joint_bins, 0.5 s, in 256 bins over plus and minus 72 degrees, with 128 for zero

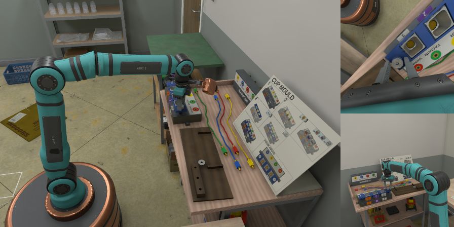R joints -24 5 93 0 81 39, 657 261 962, -1 0 -100, 26 97 0, 37. Camera 706 -725 1671, -8 79 -61, 99 10 0

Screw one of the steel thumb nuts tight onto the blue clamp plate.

128 128 128 128 128 68 1
